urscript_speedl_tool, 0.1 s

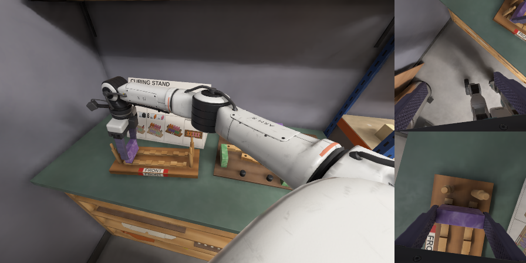R -277 445 426, -14 99 1, 6 0 100, 83. L -415 128 121, 0 100 0, 81 0 59, 128. Base. Head -36 40. Camera 533, 0 64 77, 100 0 0

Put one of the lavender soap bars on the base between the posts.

speedl(in_tool([-0.002, -0.004, 0.026, 0.00, 0.00, 0.00]), a=5) # right
rq_move(109) # right
speedl(in_tool([0.000, 0.000, 0.000, 0.00, 0.00, 0.00]), a=5) # left
rq_move(0) # left
set_base([0.000, 0.000, 0.00])
set_head([0.00, 0.00])
